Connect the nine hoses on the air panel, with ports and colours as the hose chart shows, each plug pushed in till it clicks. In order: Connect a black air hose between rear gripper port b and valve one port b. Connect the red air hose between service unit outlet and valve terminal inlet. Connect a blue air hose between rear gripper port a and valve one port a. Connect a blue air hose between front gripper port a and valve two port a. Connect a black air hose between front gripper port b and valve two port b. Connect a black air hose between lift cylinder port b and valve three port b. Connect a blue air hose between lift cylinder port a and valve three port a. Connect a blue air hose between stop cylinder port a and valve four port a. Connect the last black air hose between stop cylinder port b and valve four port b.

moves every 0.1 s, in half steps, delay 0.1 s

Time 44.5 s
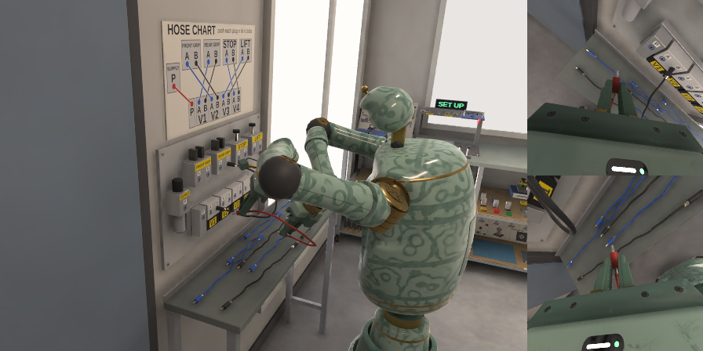C520 R518666555442580516569537562012e552594612 L485638536449585513501485599012e513588455

R416456438494478513500 L441482479515524504500
R405456453494480513500 L444488483515522506500
R397458471496482514500e495518496 L448494489513522506500
R395462492499482513500 L450498496513520506500
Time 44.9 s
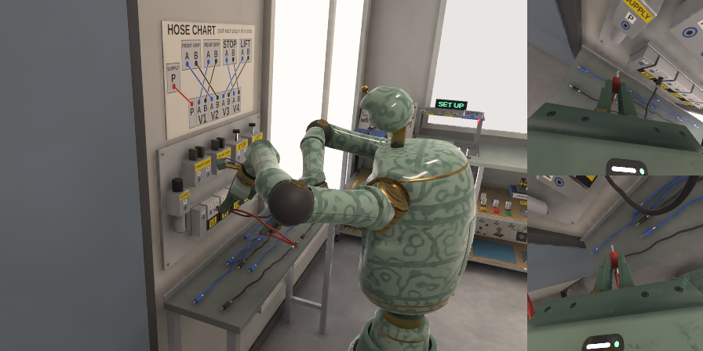C520 R502659543435576505557544569012e552594608 L473635532450582529517476596012e517594446

R392468508499482513500 L452504501514518508500
R395476522501484513500 L456508505512518507500
R409488535501486513500 L464512508510516507500
R423496543500488511500 L469512511508512506500
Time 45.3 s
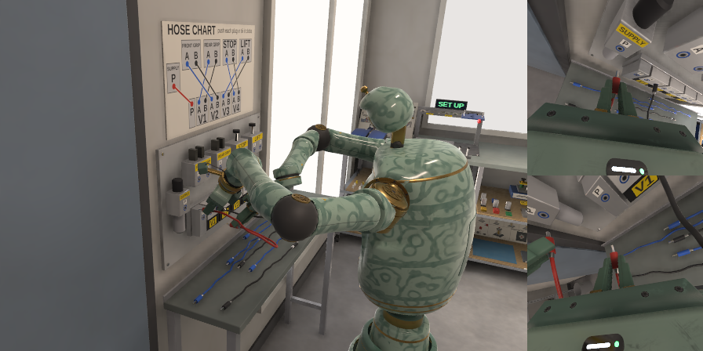C520 R477652545429570496543548576012e551600610 L461637532452575545534469589012e518601442

R442508543501492509500 L481508509507506505500
R460514537501496507500 L489504506504504502500
R477514527500498504500 L497502503502502501500
R488510517
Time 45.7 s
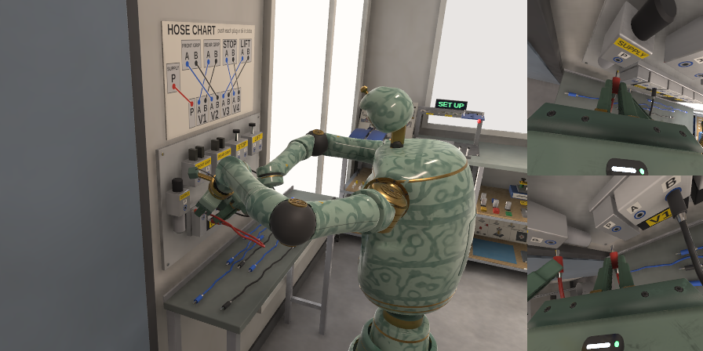C520 R467654552426567492537550579012e550604613 L457639533453572550539466586012e518602442

R496506509
hold
hold
hold
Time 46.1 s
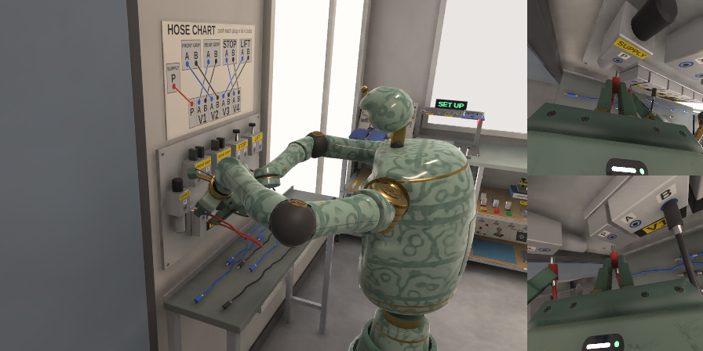C520 R465656554425566492536550579012e550606614 L457639534453572551539466585012e517602442

hold
hold
hold
R503496499
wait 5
R500496504499500497500 L497494497
R501492509499498497500 L492488492501500503500
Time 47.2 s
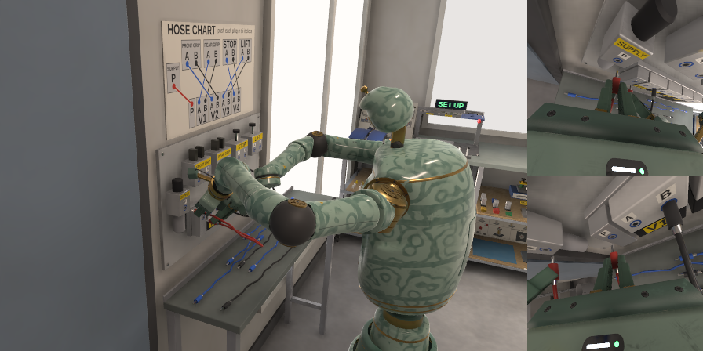C520 R466656554425566492536550579012e550606614 L457639534453572551539466585012e517602442

R500492511499498497500 L492488492
R499494508 L493492497
R495498507 L491494501
R491498505 L489498504
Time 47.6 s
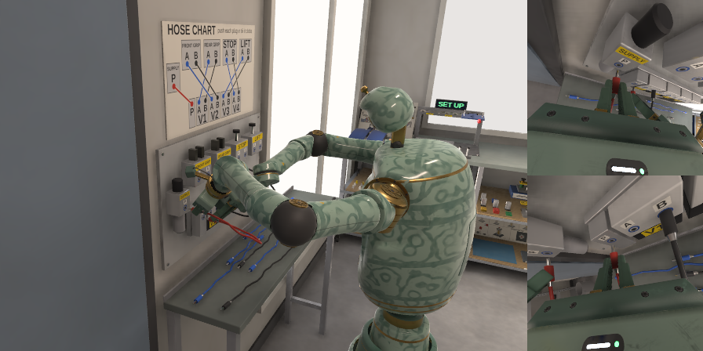C520 R465655556427568491536550579012e551605616 L456637533452571551540466585012e518602442

R489498506 L489500506
R486498507 L489498506
R487500505 L487498505
R486498507 L486498507
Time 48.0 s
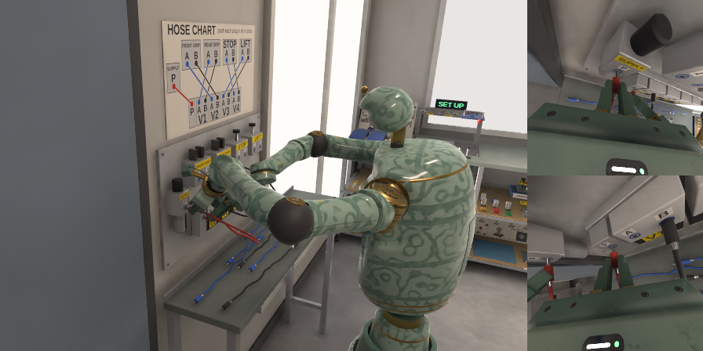C520 R463655557427568491537550579012e551606615 L453637534452572551540466585012e516602444

R487498505
hold
hold
hold
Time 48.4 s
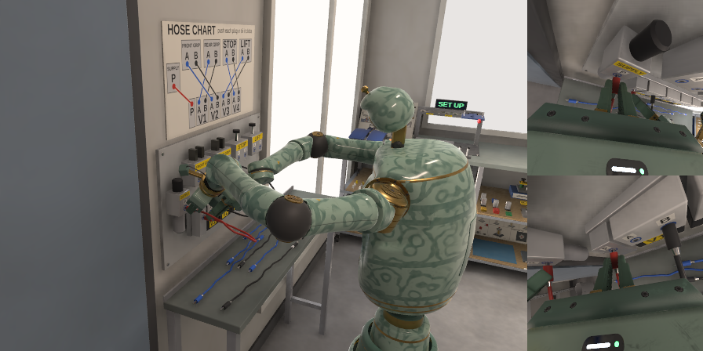C520 R462655558428568491537550579012e550606615 L452637534452572551539466585012e515601445

R489500504500502504500 L491500505502498505500
R484500506502502505500 L486500507504498506500
R482500507500498500500 L484500506500502500500
R479498508497496497500 L482498507498504495500
